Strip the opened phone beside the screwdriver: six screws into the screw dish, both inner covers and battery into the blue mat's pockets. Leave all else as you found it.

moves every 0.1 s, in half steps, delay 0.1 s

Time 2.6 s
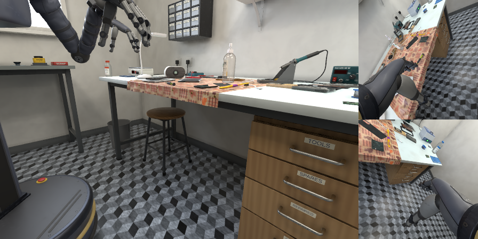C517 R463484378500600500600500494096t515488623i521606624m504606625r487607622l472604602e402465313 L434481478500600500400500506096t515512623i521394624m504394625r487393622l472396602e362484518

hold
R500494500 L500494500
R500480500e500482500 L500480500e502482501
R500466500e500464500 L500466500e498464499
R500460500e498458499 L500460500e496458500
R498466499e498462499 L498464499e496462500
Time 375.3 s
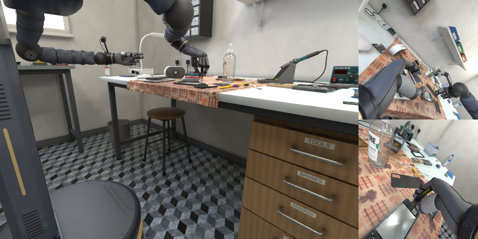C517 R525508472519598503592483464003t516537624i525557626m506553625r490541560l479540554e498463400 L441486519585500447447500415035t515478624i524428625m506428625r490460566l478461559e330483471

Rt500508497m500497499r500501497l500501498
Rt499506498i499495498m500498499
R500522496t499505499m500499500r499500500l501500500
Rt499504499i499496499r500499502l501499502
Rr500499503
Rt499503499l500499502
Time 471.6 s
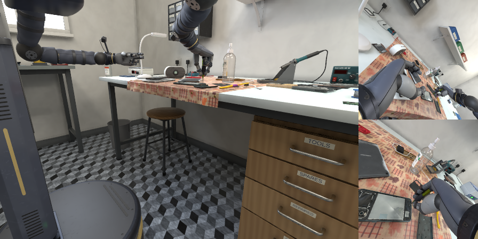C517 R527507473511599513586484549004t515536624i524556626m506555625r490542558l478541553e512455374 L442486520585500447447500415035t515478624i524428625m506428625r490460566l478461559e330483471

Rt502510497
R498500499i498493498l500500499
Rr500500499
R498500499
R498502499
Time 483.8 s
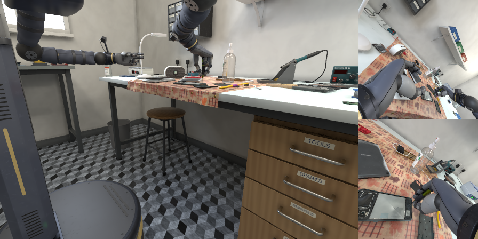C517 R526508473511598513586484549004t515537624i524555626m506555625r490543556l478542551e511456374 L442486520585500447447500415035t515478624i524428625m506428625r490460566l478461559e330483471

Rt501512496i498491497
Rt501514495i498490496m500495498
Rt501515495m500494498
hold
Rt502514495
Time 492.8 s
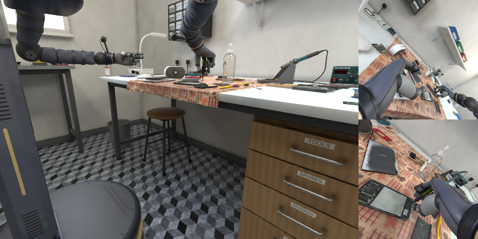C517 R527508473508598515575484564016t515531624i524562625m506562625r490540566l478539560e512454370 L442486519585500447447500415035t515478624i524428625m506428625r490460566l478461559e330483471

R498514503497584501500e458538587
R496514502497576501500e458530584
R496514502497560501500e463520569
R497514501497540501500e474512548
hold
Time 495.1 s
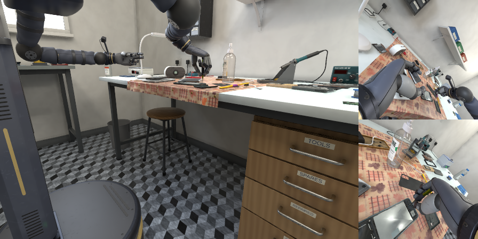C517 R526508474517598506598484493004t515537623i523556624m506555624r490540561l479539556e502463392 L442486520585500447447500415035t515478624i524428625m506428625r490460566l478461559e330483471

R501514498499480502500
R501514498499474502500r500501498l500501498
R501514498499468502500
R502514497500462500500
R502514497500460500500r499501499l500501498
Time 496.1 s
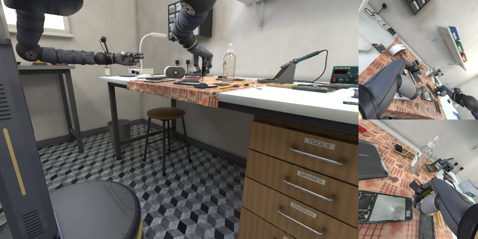C517 R526508473511598514586483549003t517537624i524556624m506554624r490542557l478541551e510457374 L441486520585500447447500415035t515478624i524428625m506428625r490460566l478461559e330483471

R502514497499460502500e514480471
R502514497500460500500e512478474
R502514497500462500500
R502514497499462502500t498517493m500495498r500501499l500501500
R503514499497460501500
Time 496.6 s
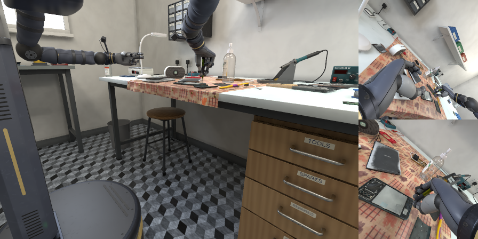C517 R526508473506598517562483577003t517537624i524556624m506554624r490542556l478541551e514450367 L442486519585500447447500415035t515478624i524428625m506428625r490460566l478461559e330483471

R504514498497460501500
R502514497499460502500
R502514497499460502500t501517493m499493496
R502516497499462502500
R504516498499464502500
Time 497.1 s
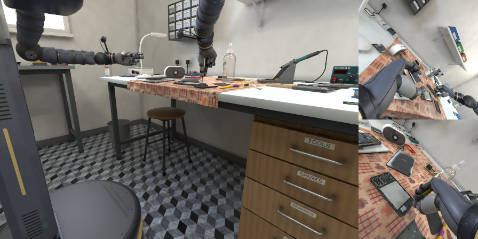C517 R527508473499599517529484594003t516537624i524556624m506554624r490543556l478542551e519441365 L442486519585500447447500415035t515478624i524428625m506428625r490460566l478461559e330483471

R504514498498464499500e506482516
R504514498498462499500e498508511
R503514499497462501500
R503514499499462502500
R503514499500460500500
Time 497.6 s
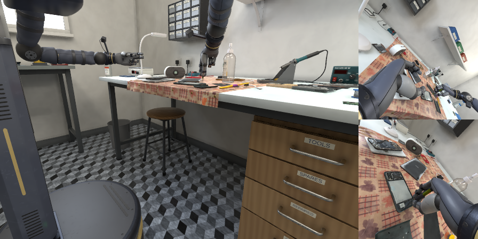C517 R527508473493599515496484599002t517538623i524556624m505554624r490543556l478542551e520437369 L441486520585500447447500415035t515478624i524428625m506428625r490460566l478461559e330483471

R501514498500460500500
R500514500500460500500t499516494m500495498
R502514501498464499500
R502514501498468499500
R500514500500474500500
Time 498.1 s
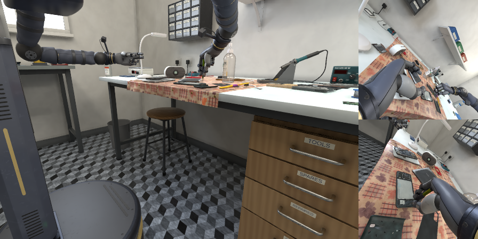C517 R527508473488598513461484591002t517538623i524556624m505554624r490543556l478542551e518443376 L442486519585500447447500415035t515478624i524428625m506428625r490460566l478461559e330483471

R501514498500480500500
R501514498497484501500
R500514500497490501500t498517493i498491497m500494497
R500514500498496499500
hold
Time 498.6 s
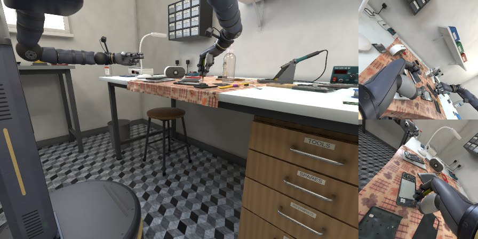C517 R527508473486598510447483583002t517538623i524556625m505554624r490543556l478542551e516444383 L442486520585500447447500415035t515478624i524428625m506428625r490460566l478461559e330483471

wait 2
Rt499510496i498495498m500496498
Rt500502500i500499500m500499500
Rt500499500i500501500m500501500
Rt500498500i500503500m500503500
Rt500497500i500504500m500504500
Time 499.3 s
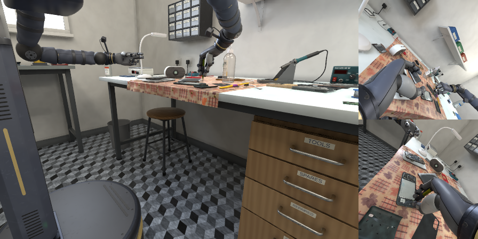C517 R527508473486598511446484583005t517536624i525557625m505554624r490543556l478542551e516444383 L442486520585500447447500415035t515478624i524428625m506428625r490460566l478461559e330483471

hold
Rt500498500m500502500
Rt499499500i500501500m500503500r500499502l500499501
R499514497498506499500t499499500i499501500m501504501r500498506l501497503
R499514497498524499500t499499500i499501500r500499505l500499504e506498468
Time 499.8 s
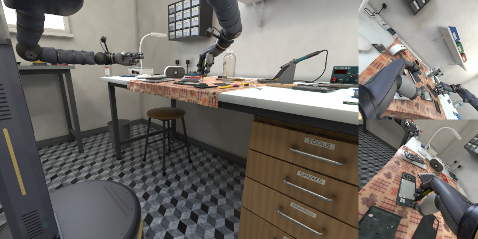C517 R528508473486598511447484583012t516533624i525561625m505559624r490542557l478542551e516444383 L442486520585500447447500415035t515478624i524428625m506428625r490460566l478461559e330483471

R499514494497542501500r500499503l501499503e511494450
R497514493497554501500i500501500r500498504l500500502e511486443
R496516495500560500500t499499500l501499505e515468450
R495516497500554500500r500499503
R496514495499542502500r500500502
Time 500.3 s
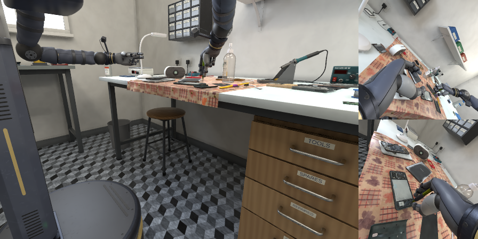C517 R528508473493599515488484598015t515532624i524562625m506562625r490539564l479539557e520439371 L442486519585500447447500415035t515478624i524428625m506428625r490460566l478461559e330483471

R496516495499534502500
R495516497499530502500r500501501e504488498
R493516496497530501500r500501501e494520487
R495516497497536501500e484554478
R497516498498544499500e473578475
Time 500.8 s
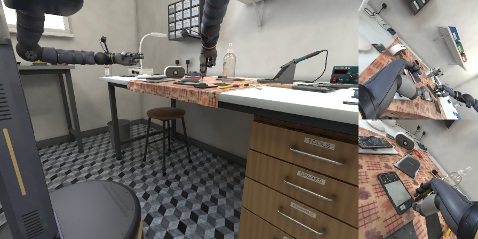C517 R527508473497599517520484597015t515532624i524562625m506562625r490540566l479539559e521433368 L442486520585500447447500415035t515478624i524428625m506428625r490460566l478461559e330483471

R499516497498550499500
R498516499497558501500
R497516501499570502500
R497514501500580500500
R497514501498584499500e465554558
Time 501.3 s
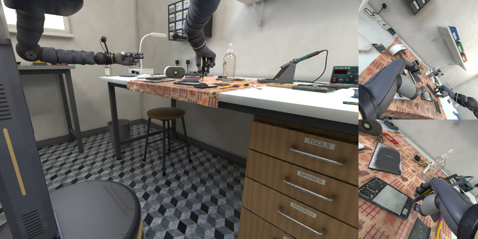C517 R527508473506598516568484572015t515532624i524562625m506562625r490540566l479539559e514451367 L442486520585500447447500415035t515478624i524428625m506428625r490460566l478461559e330483471

R496514502497584501500e463544576
R498514503497584501500e458540584
R496514502498578499500e458532584
R496514502498564499500
R499514502497544501500
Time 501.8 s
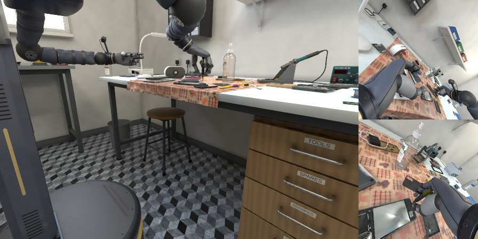C517 R526508474516598508598484506015t515532624i524562625m506562625r490540566l479539559e504462386 L442486520585500447447500415035t515478624i524428625m506428625r490460566l478461559e330483471

R500514500497522501500
hold
hold
hold
hold
hold
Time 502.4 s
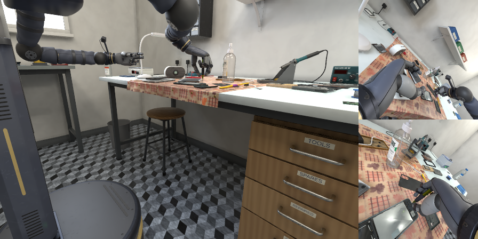C517 R526508474517598505598483492015t515532624i524562625m506562625r490540566l479539559e501464393 L442486520585500447447500415035t515478624i524428625m506428625r490460566l478461559e330483471

hold
Rt500504500i500496500m500495500
hold
Ri500496500m500495500
Rt500503500i500496500
Rt501505498i499498499m500497498r500500499
Rt501512496i499495498m499494497r500500497l500500497
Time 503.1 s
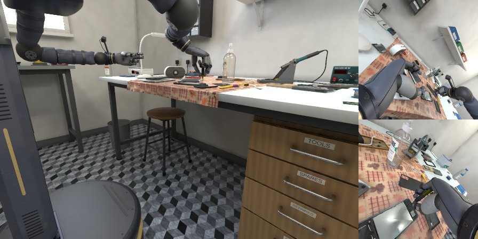C517 R526508474517598505598483492008t515534624i524558625m506557626r490540566l479539559e501464393 L442486520585500447447500415035t515478624i524428625m506428625r490460566l478461559e330483471

Rt502518493i498493497m499491495
Rr500500497l501500497
R499514497499498502500r500500497l501501498
R501514498499496502500t501517494r500500497l501501498
R502514497499490502500i499493498r500500497l500500498
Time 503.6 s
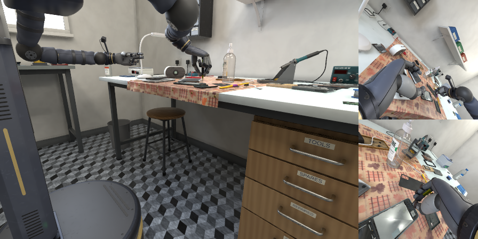C517 R526508474517598505598483492004t516537623i523556624m506555624r490540562l479540556e501464393 L441486520585500447447500415035t515478624i524428625m506428625r490460566l478461559e330483471

R502514497499484502500r500500497l500500498
R500514496499480502500
R500514496499474502500t500517494i499493497r500501498l500501498
R502514497497468501500
R502514497497464501500
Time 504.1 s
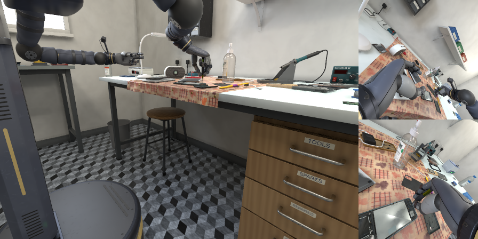C517 R526508474516598508598484508003t516537624i523555625m506555624r490540558l479540553e503463387 L441486520585500447447500415035t515478624i524428625m506428625r490460566l478461559e330483471

R502514494499460502500m500492497r499501499l500501499e522486455
R503514495499460502500e522482455
R503514495500460500500e517484459
R503514495500460500500r500501499e516484460
R503514495499460502500
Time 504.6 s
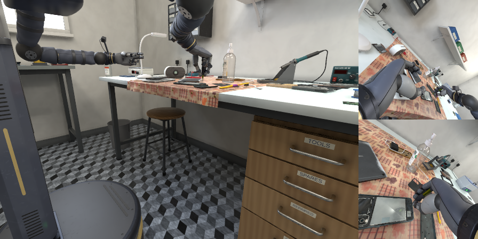C517 R526508474512598513589483542003t516537624i524555624m506555625r490542557l478542551e509459376 L442486520585500447447500415035t515478624i524428625m506428625r490460566l478461559e330483471

R502514497497460501500
R502514497497462501500
R503514495499462502500
R503514495500460500500
R503514495500460500500
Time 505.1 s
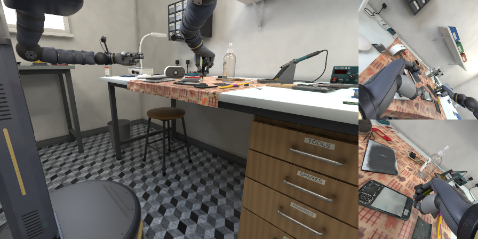C517 R526508473507598516568484572003t516537624i524555624m506555625r490542556l478542551e513453368 L442486520585500447447500415035t515478624i524428625m506428625r490460566l478461559e330483471

R505514496497460501500
R504514498497460501500e519462496
R502514497497460501500e519458500
R503514495499462502500e517458506
R504516498499462502500
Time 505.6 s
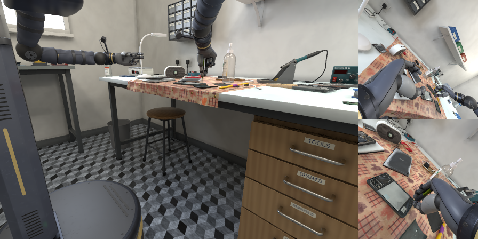C517 R526508473501599517536484592003t516537624i524555624m506555625r490542556l478542551e518444365 L442486520585500447447500415035t515478624i524428625m506428625r490460566l478461559e330483471

R504516498497462501500t499517494i498494498m500492496r500501499
R505514496497464501500e506484516
R505514496498466499500e496514507
R504516498498464499500
R504514498499462502500
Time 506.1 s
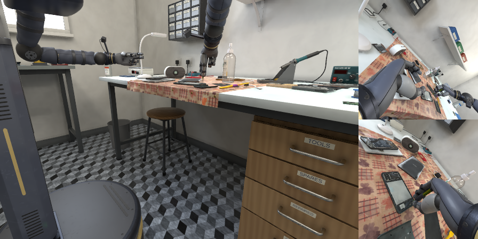C517 R527508473495599516503484599004t516537624i523556625m507556625r490543556l478542551e520436368 L441486520585500447447500415035t515478624i524428625m506428625r490460566l478461559e330483471

R504514498499460502500
R503514499500460500500t498515493
R503514499498460499500
R503514499498464499500
R503514499498468499500
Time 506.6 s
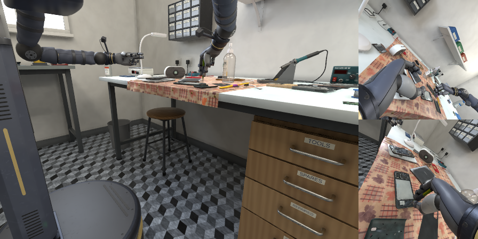C517 R527508473489598513468484593004t516537623i523556625m507556625r490543556l478542551e518443374 L442486520585500447447500415035t515478624i524428625m506428625r490460566l478461559e330483471

R501514498498472499500
R501514498500478500500
R503514499500486500500
R501514498498490499500
hold
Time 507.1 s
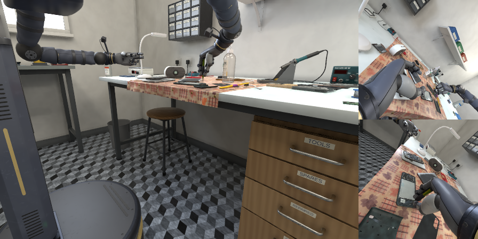C517 R527508473486598511448483584004t515537623i523556625m507556625r490543556l478542551e516445382 L442486520585500447447500415035t515478624i524428625m506428625r490460566l478461559e330483471

hold
Rt499511496i499496498m499494497
Rt500503499i500499499m500498499
Rt500499500i500501500m500501500
Rt500498500i500502500m500502500
Rt500497500i500503500m500503500
R501514498
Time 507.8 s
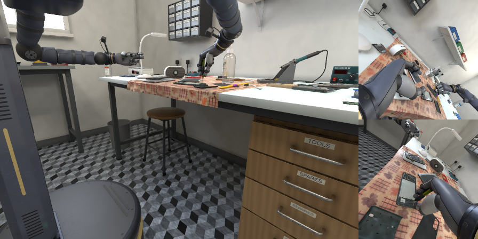C517 R527508473486598511446483582008t515535623i524558625m506558625r490543556l478542551e516444383 L442486520585500447447500415035t515478624i524428625m506428625r490460566l478461559e330483471

hold
Rt500501500
R499514497498504499500t500501500
R499514497498520499500
R498514496497540501500e510494452
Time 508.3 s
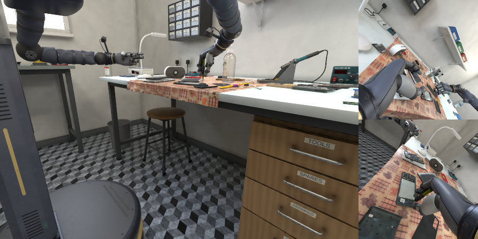C517 R528508473487599511449484584011t515534623i524560625m506560625r490543556l478542551e516444382 L442486520585500447447500415035t515478624i524428625m506428625r490460566l478461559e330483471

R499516494497554501500i500501500m500503500r500499501l500499501e512488444
R499516494498560499500t500499500r500498504l500498502e515474448
R496514495500556500500m500502500l501498503e517460466
R495514497499544502500i500501500r500499504
R495516497499536502500l500500502
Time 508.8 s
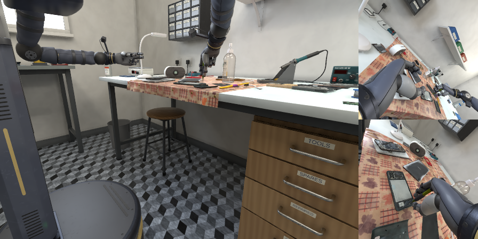C517 R528508473494599516495484599013t515533623i524561625m506562625r490541559l479540554e520438370 L442486519585500447447500415035t515478624i524428625m506428625r490460566l478461559e330483471

R495516497499534502500t500499501r500500502l500500503e503490495
R493516496499532502500t500498501r500499503l500500504e494522484
R493516496497538501500r500499503e482556476
R497516498497546501500r500499503l501499502e472578477
R499516497498552499500l500500501e470574488
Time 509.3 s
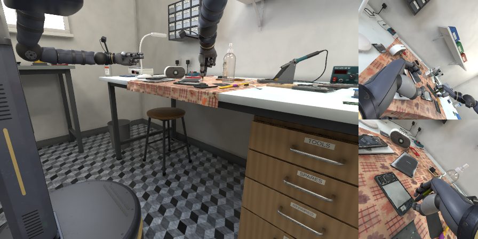C517 R526508473498598517528484595015t515532624i524562625m506562625r490540564l478540558e520438366 L442486519585500447447500415035t515478624i524428625m506428625r490460566l478461559e330483471

R498516499498562499500i500501501r500500502l500500501
R497516501498574499500l500500501
R497514501499582502500
R497514501499584502500e464552563
R496514502498584499500e462542578
